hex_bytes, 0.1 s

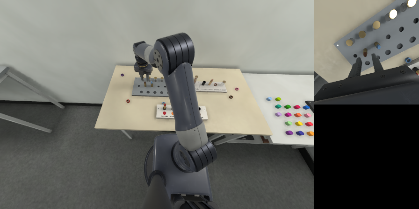R -88 565 542, 0 100 0, 96 0 -29, 32. Base. Camera 664, 0 87 50, 100 0 0

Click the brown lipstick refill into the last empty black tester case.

8087F0804800800800B48800800800
